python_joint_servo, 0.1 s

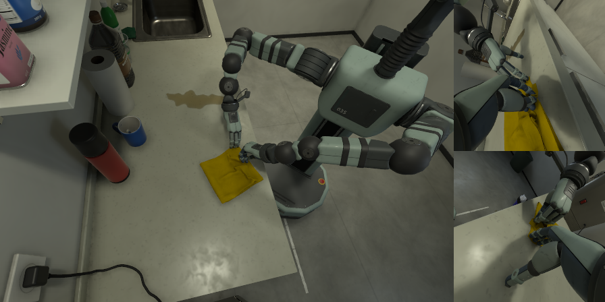R joints 135 100 57 125 67 -11 -112, 369 -344 11, 6 -4 -100, 63 78 0, 81, tips 12 -10 103, 18 89 104, 3 89 105, -11 91 103. L joints 108 -13 65 75 22 -20 -96, 428 -237 15, 21 -10 -97, 31 95 -3, 0, tips 14 -45 102, 18 -57 105, 4 -35 104, -11 -42 102. Torso joints 695. Camera 822 -136 755, -44 -22 -87, -55 83 7
right.servo_j([2.358, 1.750, 0.986, 2.176, 1.172, -0.195, -1.954])
right.gripper.move(0.081)
right.move_thumb(0.012, -0.010, 0.103)
right.move_index(0.018, 0.089, 0.104)
right.move_middle(0.003, 0.089, 0.105)
right.move_ring(-0.011, 0.091, 0.103)
left.servo_j([1.887, -0.221, 1.137, 1.312, 0.387, -0.344, -1.681])
left.gripper.move(0.000)
left.move_thumb(0.014, -0.045, 0.102)
left.move_index(0.018, -0.057, 0.105)
left.move_middle(0.004, -0.035, 0.104)
left.move_ring(-0.011, -0.042, 0.102)
torso.move(0.695)

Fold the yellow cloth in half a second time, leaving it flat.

right.servo_j([2.355, 1.745, 0.982, 2.174, 1.175, -0.191, -1.951])
right.move_thumb(0.012, -0.010, 0.104)
right.move_index(0.018, 0.090, 0.103)
right.move_middle(0.003, 0.085, 0.106)
right.move_ring(-0.011, 0.090, 0.103)
left.servo_j([1.896, -0.220, 1.142, 1.311, 0.390, -0.350, -1.676])
left.move_thumb(0.014, -0.052, 0.099)
left.move_index(0.018, -0.051, 0.104)
left.move_middle(0.004, -0.033, 0.103)
